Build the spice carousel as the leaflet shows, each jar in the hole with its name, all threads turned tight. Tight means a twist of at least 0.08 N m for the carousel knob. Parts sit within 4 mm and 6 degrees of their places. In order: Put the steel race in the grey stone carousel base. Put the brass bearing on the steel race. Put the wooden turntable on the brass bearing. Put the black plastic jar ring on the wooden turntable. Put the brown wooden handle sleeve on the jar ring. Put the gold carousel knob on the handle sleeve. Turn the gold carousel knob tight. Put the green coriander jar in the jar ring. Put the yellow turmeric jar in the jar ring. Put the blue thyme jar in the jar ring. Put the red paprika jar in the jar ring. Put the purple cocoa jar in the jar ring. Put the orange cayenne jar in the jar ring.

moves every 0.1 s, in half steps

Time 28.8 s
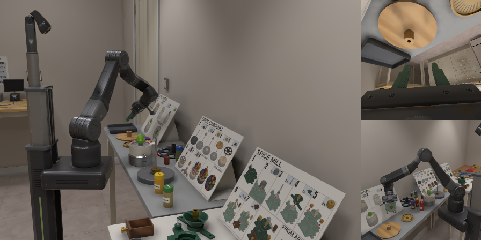C513 R415628808436575520470500405048e413526733

R484580543500510500500
R493566523503506499500
R497546510
R499526502
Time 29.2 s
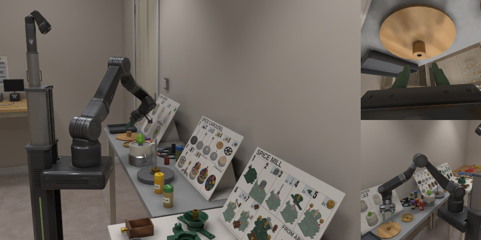C513 R413643814438574523465500406048e414535741

R500510500
hold
hold
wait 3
R501498496
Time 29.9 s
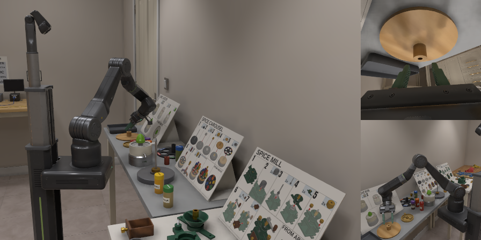C513 R413644815438575524465501406048e415536742

hold
hold
hold
R498516499
R496534499
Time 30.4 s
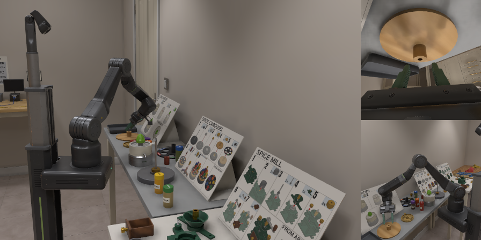C513 R413645814438575524465501406048e415536742

R496538499
R498532499
R499524497497502501500
R501514498
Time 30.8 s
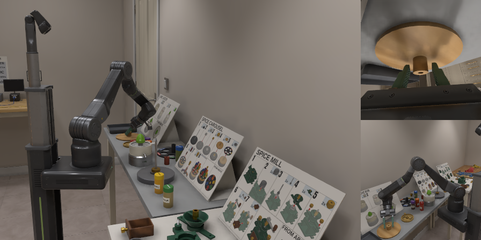C513 R413653815437574523465499406048e416541745

R501504498500500500500
hold
hold
R498500499500500500460
R498500499500500500460
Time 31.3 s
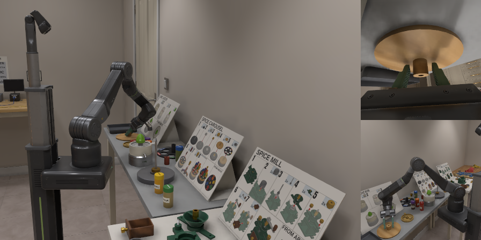C513 R413654815437574523465499406048e416541746

R501498498500500500460
hold
R499498497500500500469
hold
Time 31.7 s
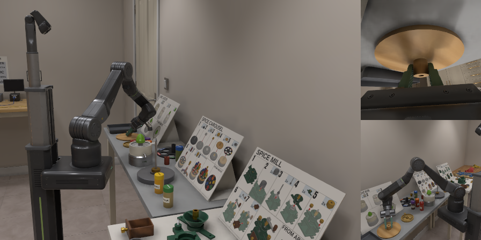C513 R413654815437574523465499407031e416541746

hold
hold
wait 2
R499478496500498500500
R500454487500496500500
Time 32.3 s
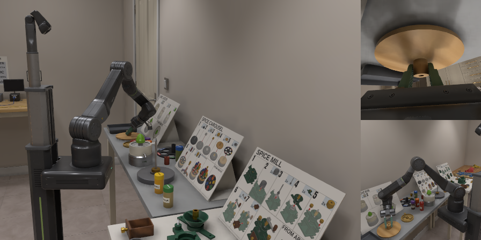C513 R413651814437574523465499406031e416540745

R499436464503492499500
R498426441502484501500
R499418424500478500500
R500416414500476500500
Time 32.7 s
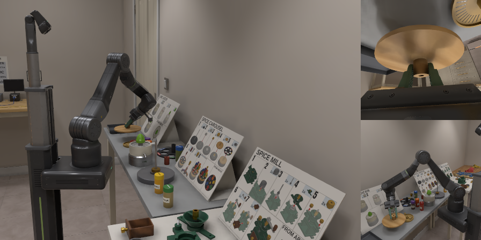C513 R413634801435575515477501403031e414529735

R500418408500474500500
R503420404500472500500
R504422403497472501500
R507426401497472501500
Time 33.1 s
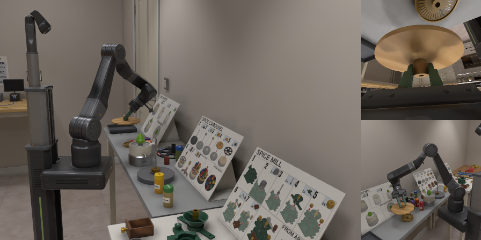C513 R414617780433575502497500400031e410516720

R508430397500470500500
R511434394500468500500
R517442390497466501500
R519452388497466501500
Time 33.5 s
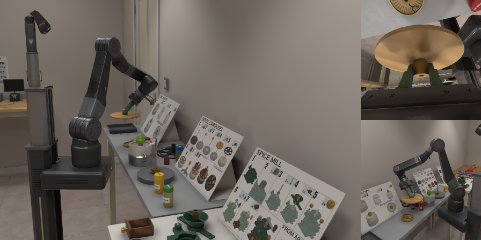C513 R416604757435575486521501402031e406508706

R525464384500464500500
R530474381500464500500
R536486381498464499500
R540496383498462499500
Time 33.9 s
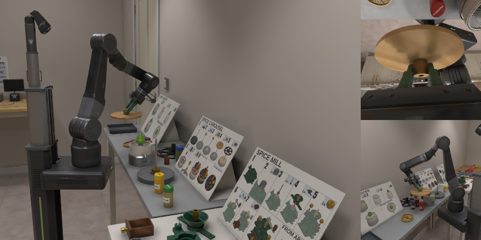C513 R423599731441575470547501412031e404504695

R546498384498462499500
R551498386498462499500
R555500388498462499500
R559500389498462499500
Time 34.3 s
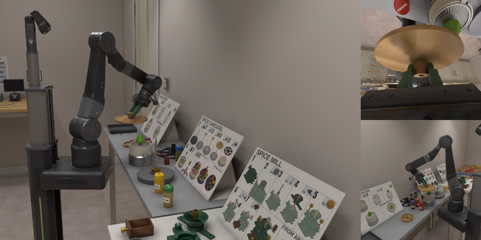C513 R435600706452575454569500428031e403502688

R563498390498462499500
R566498393500462500500
R567500396500462500500
R566500399498464499500
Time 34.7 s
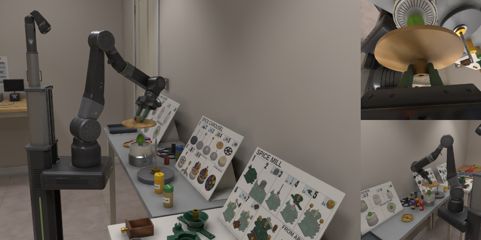C513 R447599686464575444585501447031e404501682

R559500416499468497500
R547498433499474497500
R531498455498484499500
R518500476498490499500
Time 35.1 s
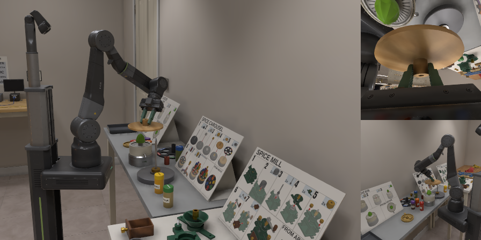C513 R458599671476575438593500464031e404500679

R509500490
hold
hold
hold
R509500480
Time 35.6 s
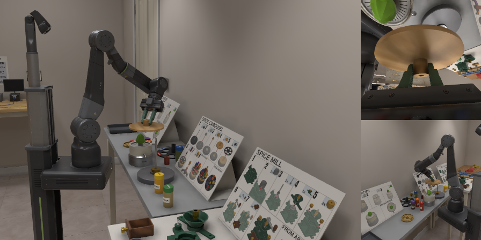C513 R458600670477574437594500465031e405501679

R518500457
R527502437
R533504424
R534504421500500500500
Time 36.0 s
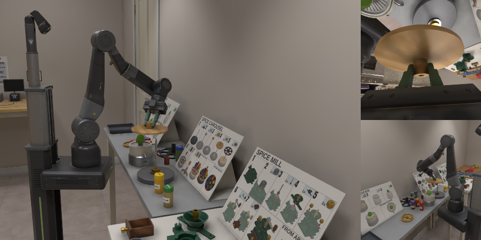C513 R463600660477575438594500465031e408501676

R535504423
R531504430
R525504443
R517504461
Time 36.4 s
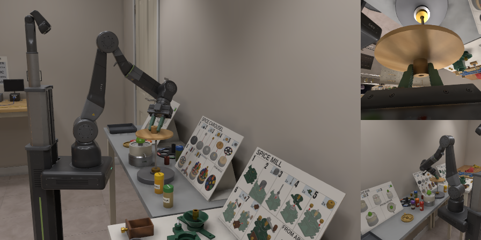C513 R470601643476575438594501465031e413502673

R511508478
R505512491
R501516498
R498516499
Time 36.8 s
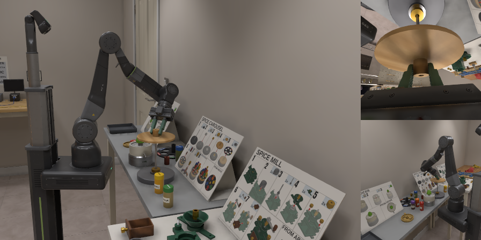C513 R473604639477574437594500465031e416503673

R498512499
R498506499
hold
hold
hold
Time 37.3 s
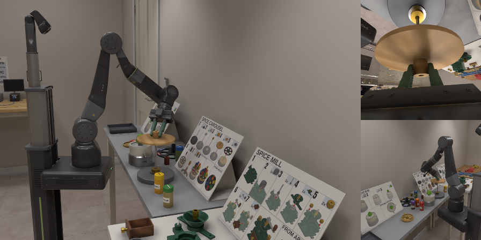C513 R473606639477574438594500465031e417503673

hold
R497498501
hold
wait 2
R497520501
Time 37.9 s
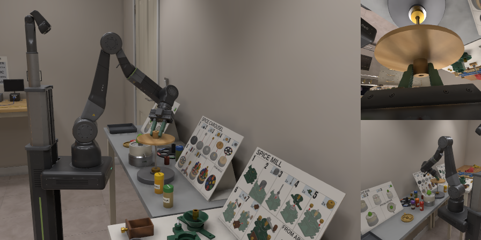C513 R472607639477575438594500465031e417503673

R497540501
R500556500
R500566500
R498568499
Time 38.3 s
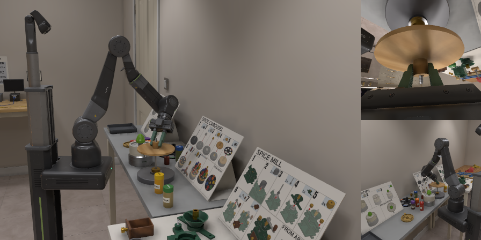C513 R472618639476574437594500465031e426506675

R498568499
R498570499501502498500
R500568500
R500558500500500500500
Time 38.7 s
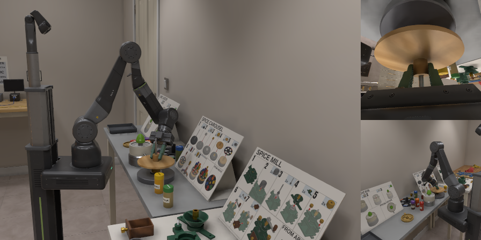C513 R473636639476574437593500464031e439513678

R498548499
R498532499
R498516499
R498506499
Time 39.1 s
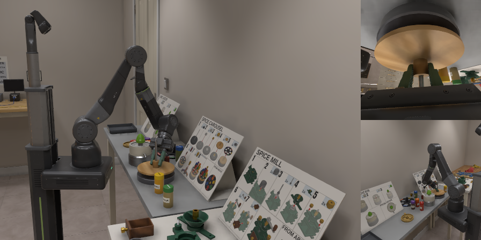C513 R473642639476574437593500465031e445517679

hold
hold
R498498499500500500500
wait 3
R498500499500500500517
hold
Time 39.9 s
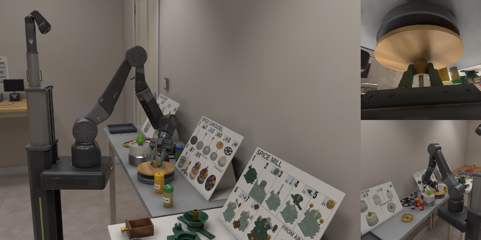C513 R473642639476574437594500465034e445517679

hold
hold
R498498499
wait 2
R503484516
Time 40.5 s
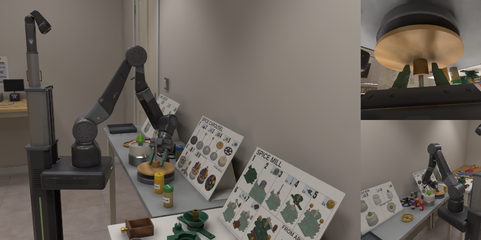C513 R473642640476574437593500464048e445518679

R509468532503500499500
R513460552508498496500
R514460568512496495500
R516460587518496495500
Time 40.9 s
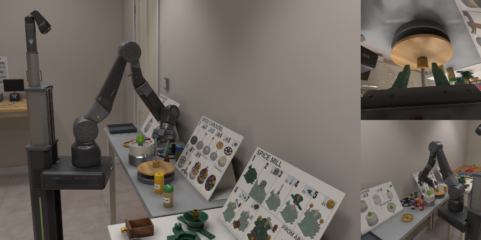C513 R476633653480579442594500466048e437513683

R518462600523496493492
R518466607526494492500
R519472611526494492500
R520482614525494493500
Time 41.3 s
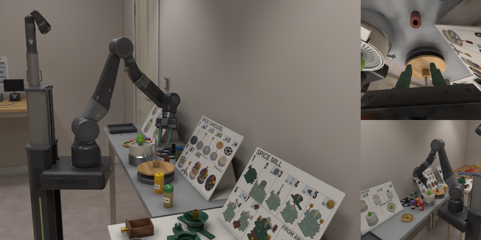C513 R481626677487589457596499471040e427509686

R519490616527494494500
R519502616528494492500
R520514614528494492500
R520524614527494494500
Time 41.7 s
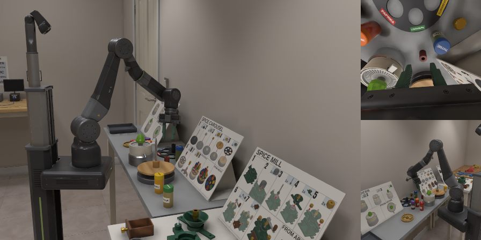C513 R485627700493596473597500475040e425509692

R521532612527494494500
R520540607527494494500
R518544600527494494500
R515538583523496495500
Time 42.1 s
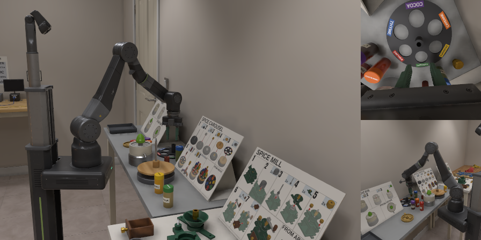C513 R490635724498600491598500479040e429514701

R511530563516496497500
R506520540511498497500
R501512521
R500504506
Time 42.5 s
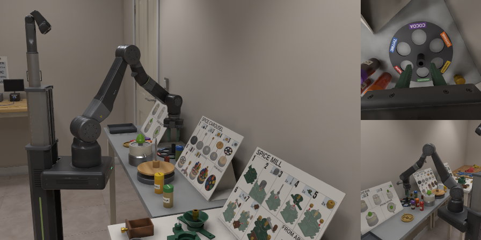C513 R491640734500600499598500481040e432517705

hold
hold
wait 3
R499498496
hold
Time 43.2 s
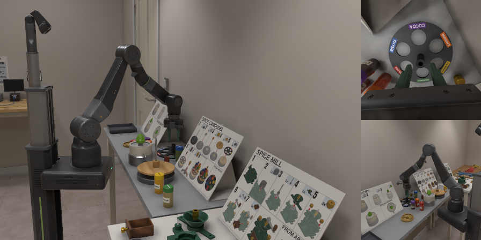C513 R492640734500600500598500481040e432517705

hold
hold
R496516499502498501500
R496534501
R498538499
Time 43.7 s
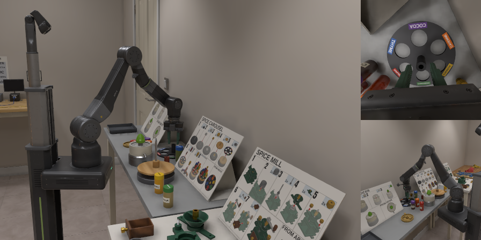C513 R491646734500600500598500482040e434519706

R498534499
R499524497
R499514497
hold
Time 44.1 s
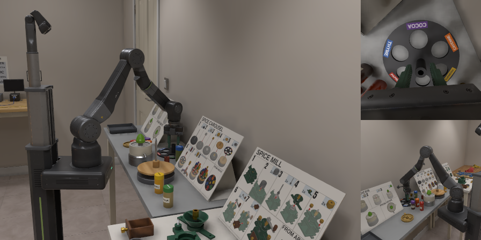C513 R492650734500600500598500482040e436522709

R497500497
R497498497500500500460
hold
hold
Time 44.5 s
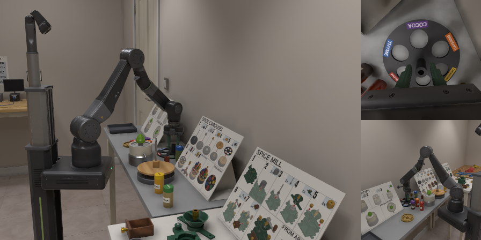C513 R491650734500600500598500482032e436522709

hold
hold
hold
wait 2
R499474497
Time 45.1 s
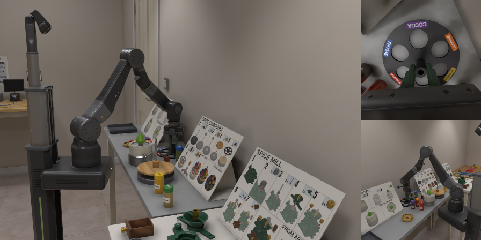C513 R491650734500600500598500482023e436522709

R499446497
R497418497
R496400494
R496388486
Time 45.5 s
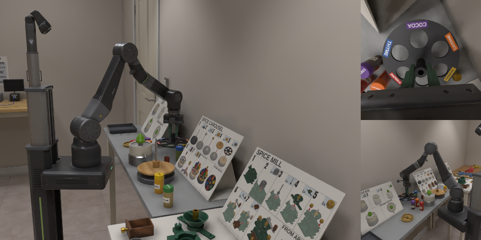C513 R491631734500600500598500482023e429514702

R495384475
R492388460501500498500
R489396444
R485410424
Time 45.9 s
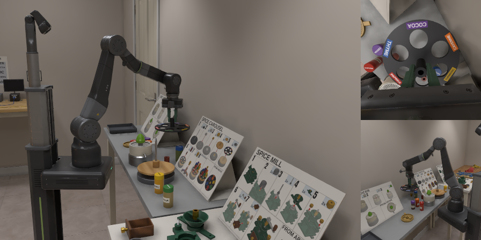C513 R489607723501600501598499482023e417506690

R481426408
R479446395
R479464388
R479480384
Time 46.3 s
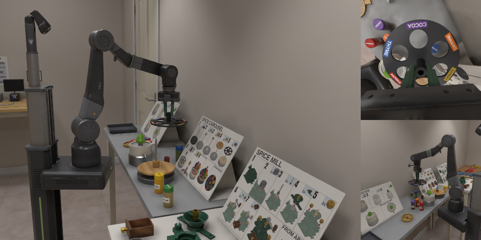C513 R485597700501600501598500482023e405500676

R477490381
R478498379
R478500379
R477500381
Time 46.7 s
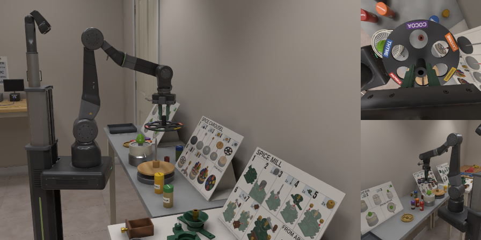C513 R480596677501600501598500482023e396498669

R478500386497502501500
R483502404
R488502427
R493500456
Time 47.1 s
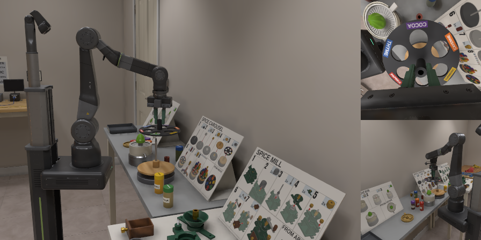C513 R476596655500600501598500481023e393498666

R495500475
hold
hold
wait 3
R499500502
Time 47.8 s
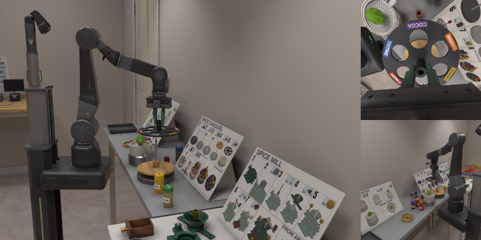C513 R476596653500600500598500481023e393498665

R501500503
hold
hold
hold
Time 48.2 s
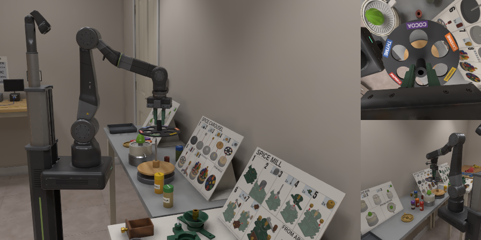C513 R476596653500600500598500481023e393498666

R493502481
R488504460
R486506451
R488508454
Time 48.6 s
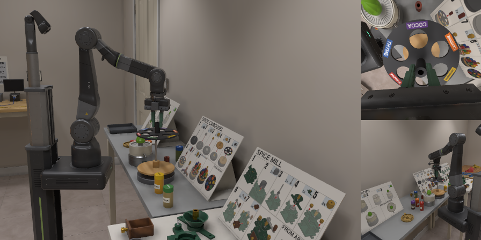C513 R474598645500600501598500481023e393498665

R491510468
R493510481498500499500
R497512491
R499516497
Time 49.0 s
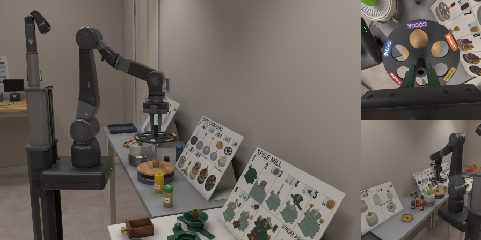C513 R473600641500600500598500481023e394498664

R500516500
R499512502
hold
hold
hold
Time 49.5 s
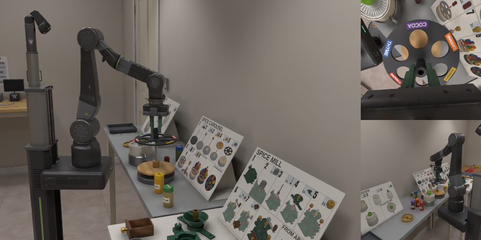C513 R473603641500600500598500481023e396498664

R500524500
R500552500
R500570500
R498576499
